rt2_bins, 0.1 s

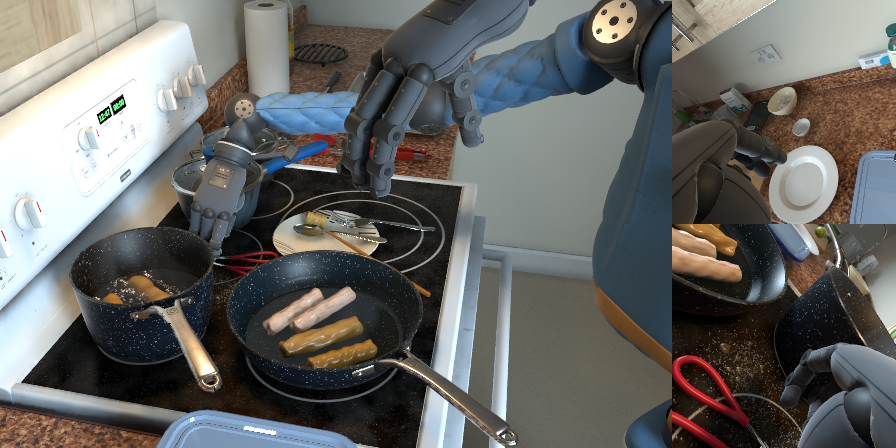R 504 -615 42, 17 -12 -98, 71 70 4, 26, tips 17 17 108, 27 76 109, 6 44 75, -13 40 66. L 536 -73 438, 0 0 -100, -100 0 0, 96, tips 17 13 122, 29 -106 123, 6 -107 125, -18 -107 121. Camera 879 351 686, -46 -73 -51, -85 53 1

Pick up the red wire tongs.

0 127 129 125 128 128 128 185 128 128 128 128 128 128 128 128 128 128 128 128 128 128 128 128 128 128 0 128 128 128 128 128 128 128 128 128 128 128 128
